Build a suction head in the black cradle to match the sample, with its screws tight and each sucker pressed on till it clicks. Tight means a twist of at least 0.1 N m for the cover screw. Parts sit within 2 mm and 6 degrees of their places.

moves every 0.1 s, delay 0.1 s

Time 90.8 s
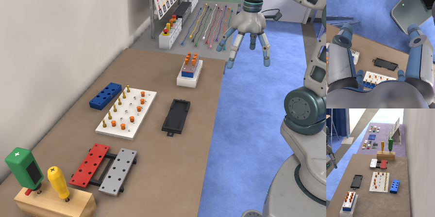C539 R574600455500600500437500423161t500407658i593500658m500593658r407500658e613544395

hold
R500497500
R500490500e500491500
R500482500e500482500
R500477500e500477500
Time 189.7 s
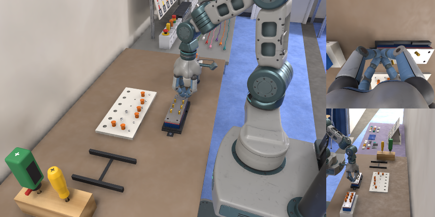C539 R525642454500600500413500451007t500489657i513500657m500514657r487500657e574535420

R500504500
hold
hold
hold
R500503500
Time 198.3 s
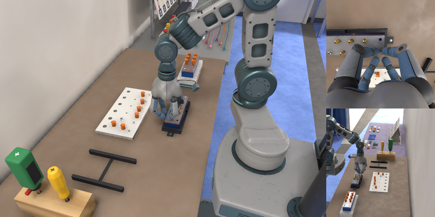C539 R504640422500600500411500455018t500481657i519500657m500518657r482500657e563534415

R454486508500514500500i500500501m500501501r499500500e466509505
R445494509500516499500t500499500i501500500e455511506
R445499509500516500500m500501501r499500500
R444504509500516501500
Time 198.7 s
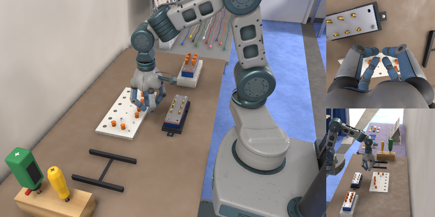C539 R486636425501600500404501472019t500481657i519500658m500519657r481500657e552537417

R446510509501516501500
R455520508501516501500
R465531506501515501500
R479533504500512501500
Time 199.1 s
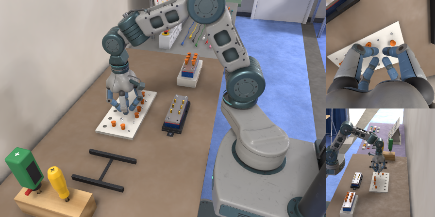C539 R465642428501600500400501495020t500480657i520500657m500519658r481500657e531543418

R490529502500509501500
R497521500
R500515500501502501500
hold
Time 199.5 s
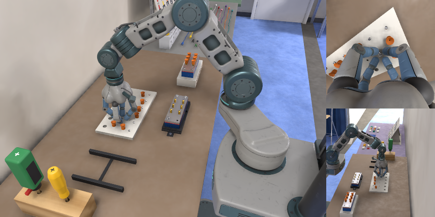C539 R461653429500600500400500506019t500480657i519500657m500518657r481500657e521549419

hold
R501503500t500504500i496500500m500496500r504500500
hold
R501503501t500504500m500496500r504500500
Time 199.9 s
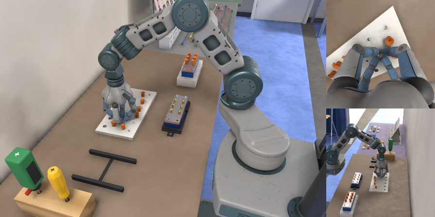C539 R461653429499600500400499507014t500483657i517500657m500516657r483500657e521549419

Rt500504500i496500500m500496500r504500500
Rt500504500i496500500m500496500r504500500
Rt500504500m500496500r504500500
R501503500t500499500i496500500m500501500r499500500
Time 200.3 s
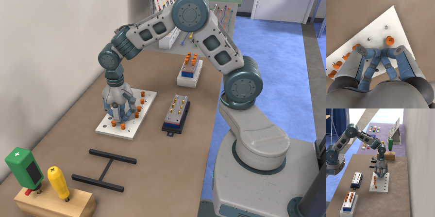C539 R461653429500600500400500507008t500486657i514500657m500513657r486500657e521549419

Rt500502499i497500498m500496498r504500498
R501502500t500504497i494500496m500493496r507500496
R501493500i495500497
R503482499t500504498m500494497
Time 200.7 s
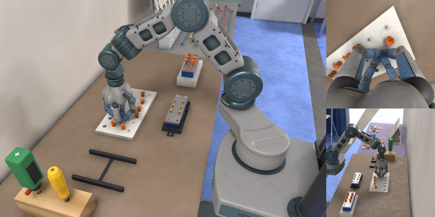C539 R461652429500600500400500507007t500487657i513500657m500513657r487500657e521549419

R512474497500495500500r506500497
R525474495500490500500
R538480493499487500500
R546486491499486499500
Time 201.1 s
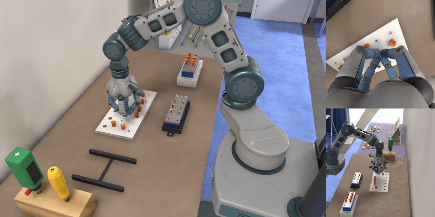C539 R470642427499600500400499495007t500487657i513500657m500513657r487500657e533542418

R549491491500486499500
R550493491500486499500
R550494490500486499500
R550494490500486499500
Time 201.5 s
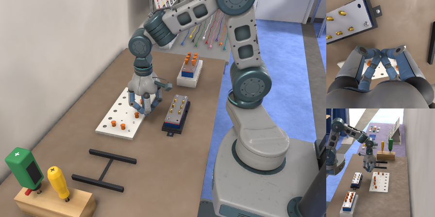C539 R489639424499600500403499477007t500487657i513500657m500513657r487500657e548537416

R549496491499486499500
R546498491499487499500
R538503493499489499500
R529508494500491499500
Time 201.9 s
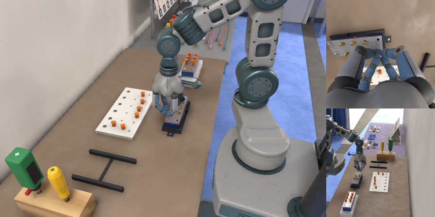C539 R510638420499600500410499457007t500487657i513500657m500513657r487500657e570534414

R517510497500494499500
R507510499500496499500
R501509500
R500508500
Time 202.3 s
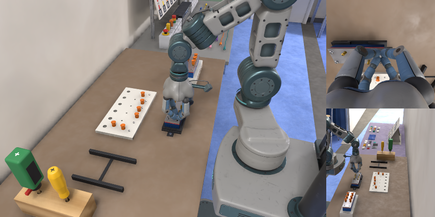C539 R515642419500600500413500451007t500487657i513500657m500513657r487500657e573534414

hold
hold
hold
R500503500
R500505500
